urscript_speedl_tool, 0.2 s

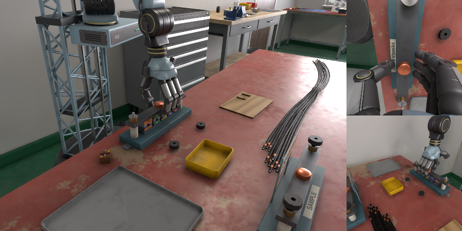R -38 396 818, 4 100 -3, 83 -5 -56, 49, tips 0 -37 176, 30 35 178, 0 35 178, -30 35 178. Camera 477, 1 47 88, 100 -3 0

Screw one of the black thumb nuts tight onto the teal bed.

speedl(in_tool([-0.002, 0.002, -0.050, 0.00, 0.00, 0.00]), a=5)
rq_move(170)
set_thumb([0.000, -0.008, 0.000])
set_index([0.000, 0.007, 0.000])
set_middle([0.000, 0.007, 0.000])
set_ring([0.000, 0.000, -0.005])
